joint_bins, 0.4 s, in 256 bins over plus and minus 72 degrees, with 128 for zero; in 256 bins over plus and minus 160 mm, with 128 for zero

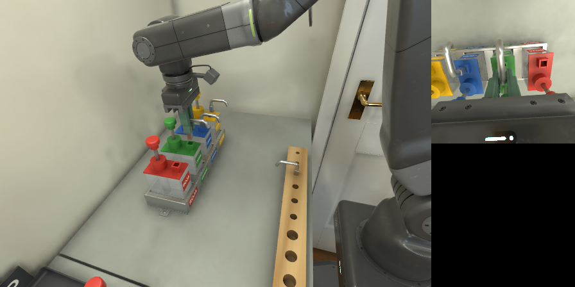R joints 1 34 68 0 80 -2, 592 -71 192, -4 0 -100, -2 100 0, 11. Torso joints 454. Base. Camera 342 376 516, 29 -74 -61, -95 -32 -7

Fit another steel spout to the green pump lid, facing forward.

128 130 131 127 123 129 0 128 128 128 128
